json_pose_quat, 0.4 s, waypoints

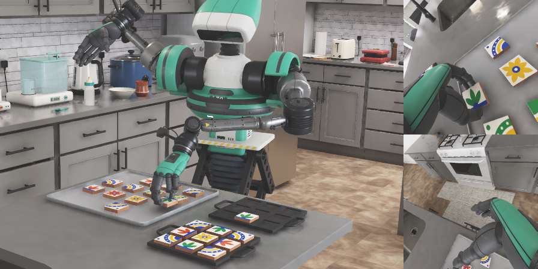R 415 -318 419, 77 23 -59, 4 -95 -31, 96, tips 15 -12 123, 21 106 124, 4 106 125, -13 107 122, -28 104 102. L 578 29 37, 1 0 -100, -98 20 -1, 46, tips 15 -16 124, 24 -76 125, 6 -76 125, -10 -40 60, -21 -39 54. Base. Camera 2230 836 632, -90 -38 -21, -39 92 3
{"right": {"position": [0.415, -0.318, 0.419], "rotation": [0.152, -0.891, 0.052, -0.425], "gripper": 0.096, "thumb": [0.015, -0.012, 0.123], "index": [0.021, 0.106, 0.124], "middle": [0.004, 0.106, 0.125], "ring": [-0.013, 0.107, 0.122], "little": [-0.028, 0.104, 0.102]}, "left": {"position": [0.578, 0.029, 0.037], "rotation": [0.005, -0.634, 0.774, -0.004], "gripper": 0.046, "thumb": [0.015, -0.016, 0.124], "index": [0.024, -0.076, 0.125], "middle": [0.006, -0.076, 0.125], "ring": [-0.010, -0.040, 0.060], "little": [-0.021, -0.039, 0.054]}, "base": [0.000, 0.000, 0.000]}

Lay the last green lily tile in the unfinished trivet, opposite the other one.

{"right": {"position": [0.415, -0.318, 0.420]}, "left": {"position": [0.545, 0.093, 0.061], "rotation": [0.005, -0.634, 0.773, -0.003], "gripper": 0.031, "thumb": [0.016, -0.027, 0.123], "index": [0.023, -0.070, 0.125], "middle": [0.006, -0.072, 0.124], "ring": [-0.010, -0.041, 0.057], "little": [-0.021, -0.040, 0.052]}}
